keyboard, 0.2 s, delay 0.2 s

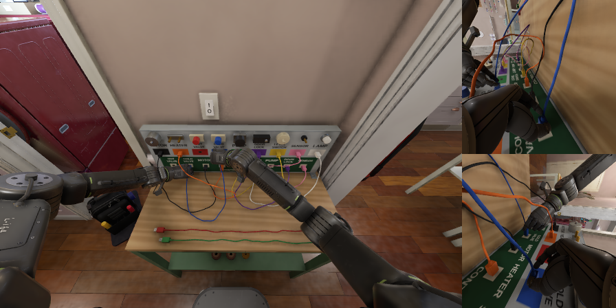R -53 503 477, -1 63 78, -100 -1 0, 9, tips 14 23 104, 16 52 104, 5 38 53, -8 36 47, -19 35 42. L -211 601 478, 1 63 77, -100 0 1, 10, tips 14 -24 104, 13 -54 105, 6 -38 53, -8 -36 47, -18 -35 42. Base. Head 0 45. Camera 1462, 0 71 71, 100 0 0

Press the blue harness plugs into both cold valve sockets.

R> f1 thumb -1 0 0 index -2 4 1 middle 0 -2 5 ring 0 -1 2 little 1 -3 3 L> thumb -1 1 0 index 0 -2 0 middle 0 1 4 ring 0 1 2 little 0 1 2
